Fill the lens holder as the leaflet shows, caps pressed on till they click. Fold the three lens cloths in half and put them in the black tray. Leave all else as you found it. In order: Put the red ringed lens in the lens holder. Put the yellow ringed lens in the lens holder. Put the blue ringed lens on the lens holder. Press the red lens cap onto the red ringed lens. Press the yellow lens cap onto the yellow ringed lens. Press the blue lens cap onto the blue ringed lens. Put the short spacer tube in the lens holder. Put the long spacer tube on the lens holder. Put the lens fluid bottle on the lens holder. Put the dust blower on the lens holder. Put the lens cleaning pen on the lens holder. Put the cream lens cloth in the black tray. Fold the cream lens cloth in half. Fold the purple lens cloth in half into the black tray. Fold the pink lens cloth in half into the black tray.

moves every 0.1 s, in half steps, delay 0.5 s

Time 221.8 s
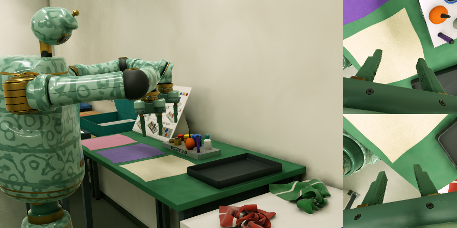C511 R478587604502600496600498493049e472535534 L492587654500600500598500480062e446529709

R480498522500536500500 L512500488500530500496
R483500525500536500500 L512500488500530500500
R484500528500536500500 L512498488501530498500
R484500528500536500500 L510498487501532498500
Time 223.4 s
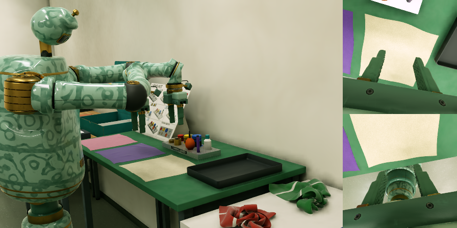C511 R465587623500600499554500416049e468543552 L501587645500600500554500416051e454534700

R500538500502500501500e515506495 L502540501e507544503
R500550500e515516495 L502550501e508554506
R500554500e513522499 L500556500e508556506
R500542500e513522501 L498544499e508546506
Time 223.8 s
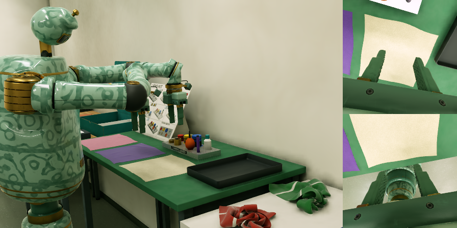C511 R465587623500600500554500416049e469543551 L501587645500600500553500415051e454534700

R498536499e513522501 L498536499e508542506
R498536499e513524501 L498534499e508542506
R500534500e512522503 L498536499e508540506
R497534501e512520503 L500534500e508538506
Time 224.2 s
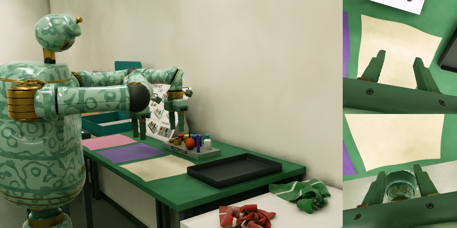C511 R465597623499600500554500416049e472546550 L502597645499600500553500415051e456546701

R497532501e512516503 L498532499e508536506
R498524499e512510503 L498522499e508532508
Re507496503 L498508499501500498500e506518507
R498500499 L498498499
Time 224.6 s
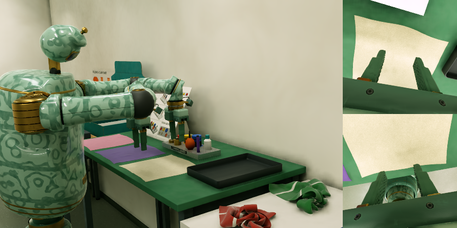C511 R465606623500600500554500416049e475551551 L501606645499600500553500415051e458555703

hold
hold
hold
R500508500 L500510500
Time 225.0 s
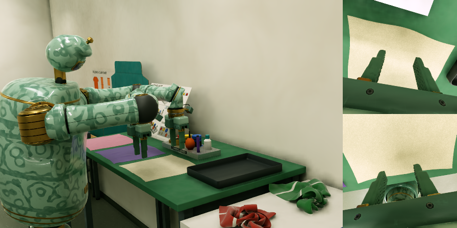C511 R465612623500600500554500416049e477553551 L501612645500600500553500415051e460561704

R498516499 L501520498
R498528499 L501530498
R498538499 L503538497
R498542499499502497500 L503544497
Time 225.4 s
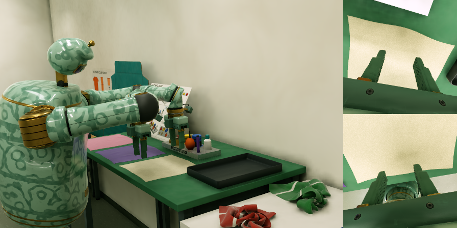C511 R465612623500600500554500416049e477553551 L501612645500600500553500415051e460561704

R500538500 L503542497
R498530499500500500500 L501532498
R498522499 L501522498
L501510498
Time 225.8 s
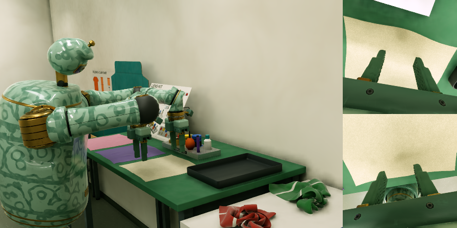C511 R465617623500600500554500416049e477556551 L502617645500600500553500415051e460565704

R501502498 L500504500
hold
hold
hold
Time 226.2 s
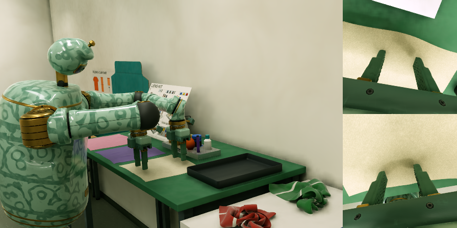C511 R465624623500600500553500415049e477560552 L502625644500600500553500415051e460569703

R498502499 L498500499
R498504499 L498504499
R500504500 L498506499
R499504502 L500504500
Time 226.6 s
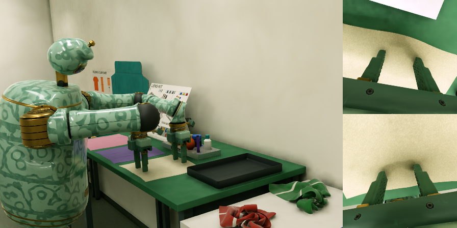C511 R465625623500600500553500415049e477560552 L503626644500600500553500415051e460570703

R497504501 L500504500
R498504499 L498504499
R498504499 L498506499
R498506499 L498506499499500502497
hold
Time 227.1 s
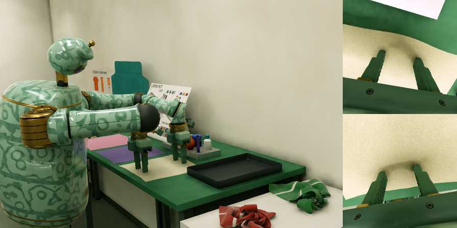C511 R465626623500600500553500415049e477561552 L503627644500600500553500415051e460570703

hold
hold
hold
R498506499500500500493 L498506499498500499492
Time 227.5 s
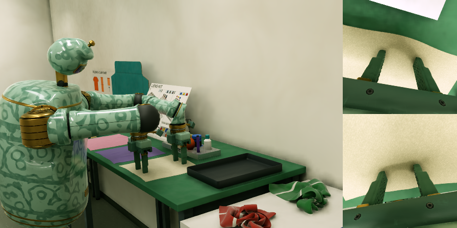C511 R465626623501600500553500415049e477561552 L503628644500600500553500415051e460570703

hold
R498504499 L500504500
R500500500 L500500500500500500500
hold
R500500500 L500500500500500500503
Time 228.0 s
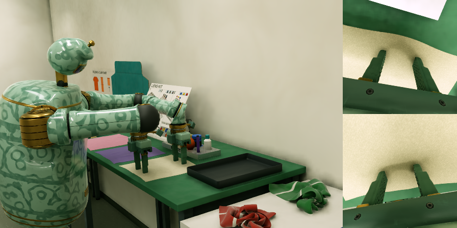C511 R465626623501600500553500415049e477561552 L502628644500600500553500415042e460570703

hold
hold
R500500500500500500497 L500500500500500500490
R500502500500500500496 L500502500500500500497
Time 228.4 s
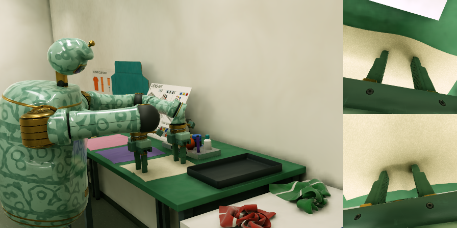C511 R465626623500600500553500415042e477561552 L502628644499600500553501415041e460570703

R500504500500500500497 L500504500
hold
L498504499500500500496
hold
L500506500
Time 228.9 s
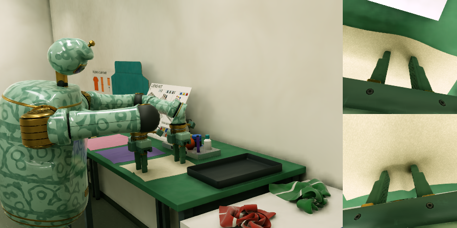C511 R465626623500600500553500415039e477561552 L503628644499600500553501415036e460570703

hold
R500504500500500500492 L500504500500500500493
hold
hold
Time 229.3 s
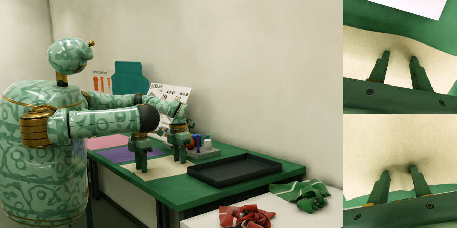C511 R465626623500600500553500415037e477561552 L503628644499600500553500415036e460570703

hold
R498504499500500500495 L498504499500500500495
hold
R500504500500500500494 L500504500500500500493
hold
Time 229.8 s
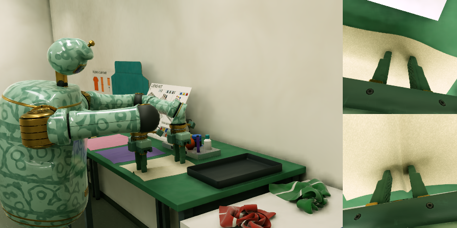C511 R465626623500600500553500415030e477561552 L503628644499600500553501415030e460570703

R500502500500500500494 L500504500500500500495
hold
R498504499500500500495 L500504500500500500494
hold
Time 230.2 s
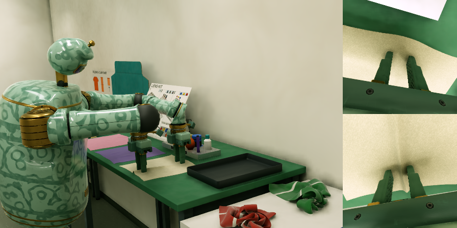C511 R465626623500600500553500415021e477561552 L503628644499600500553501415020e460570703

R498504499500500500496 L497504501500500500496
hold
L500504500500500500495
hold
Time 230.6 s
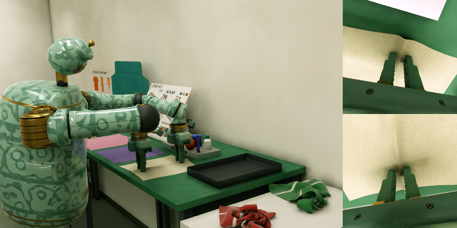C511 R465626623501600500553500415012e477561552 L503628644499600500553501415011e460570703

hold
hold
hold
hold
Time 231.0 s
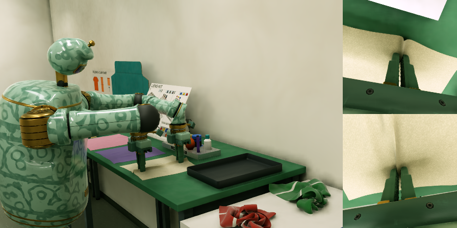C511 R465626623501600500553500415006e477561552 L503628644500600500553500415002e460570703

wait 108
R500500500
hold
R500500500500500500495
hold
hold
hold
hold
hold
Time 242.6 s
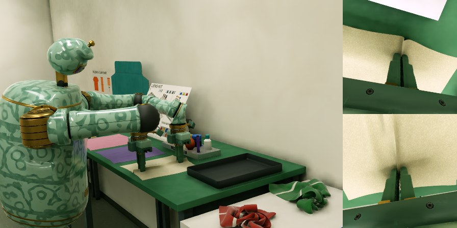C511 R465626623501600500553500415003e477561552 L503628644499600500553500415002e460570703

R500500500500500500511
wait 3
R500500500500500500494
R500500500500500500494
R500500500500500500495
